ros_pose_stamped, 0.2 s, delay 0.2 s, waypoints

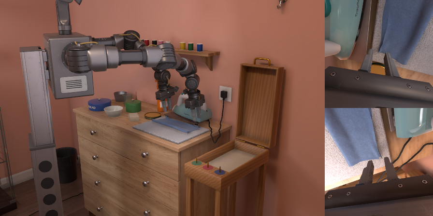R 687 -140 941, 16 5 -99, 93 32 17, 27. L 608 85 943, 16 5 -99, -93 -33 -17, 27. Base. Camera -139 -1675 1519, 36 89 -29, 92 -38 -2
right_pose: {position: {x: 0.6865, y: -0.1399, z: 0.9414}, orientation: {x: 0.578, y: 0.812, z: 0.066, w: 0.050}}
right_gripper: {position: 0.0274}
left_pose: {position: {x: 0.6077, y: 0.0848, z: 0.9430}, orientation: {x: -0.813, y: 0.576, z: -0.050, w: 0.067}}
left_gripper: {position: 0.0274}
base: {forward: 0.0000, left: 0.0000, turn_left: 0.000}

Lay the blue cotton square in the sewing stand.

right_pose: {position: {x: 0.6115, y: -0.1697, z: 0.9649}, orientation: {x: 0.580, y: 0.815, z: 0.003, w: 0.006}}
left_pose: {position: {x: 0.5333, y: 0.0566, z: 0.9667}, orientation: {x: -0.816, y: 0.578, z: -0.007, w: 0.008}}
base: {forward: 0.0006, left: 0.0000, turn_left: 0.000}
